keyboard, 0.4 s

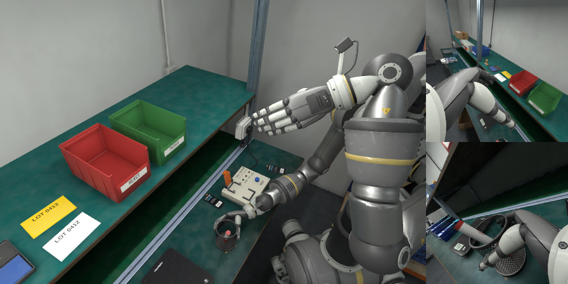R 57 938 580, -39 31 -86, -91 0 41, 81, tips 12 -10 103, 18 86 105, 3 86 105, -10 86 102, -23 86 87. L 128 302 471, -46 65 61, 80 0 60, 81, tips 13 10 103, 18 -89 104, 3 -89 105, -11 -90 102, -24 -88 86. Camera 1006, 0 64 77, 100 -1 0

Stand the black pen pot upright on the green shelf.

R> x14 thumb 0 5 1 index 0 -1 0 middle 0 6 -1 ring 0 3 0 little 0 1 0
